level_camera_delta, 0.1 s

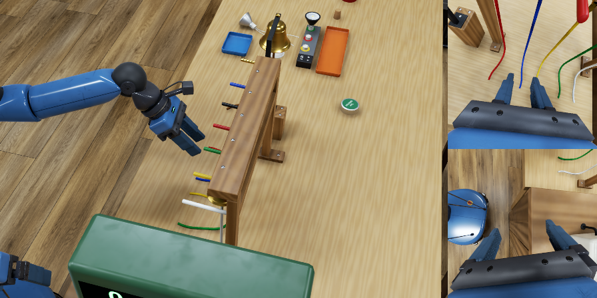R -359 939 534, 34 89 32, 94 -33 -9, 94. L -47 960 910, 63 77 -10, -16 0 -99, 36. Camera 1926, 1 73 68, 100 -2 0

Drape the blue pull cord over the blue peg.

R500500500 L515539498500496502500
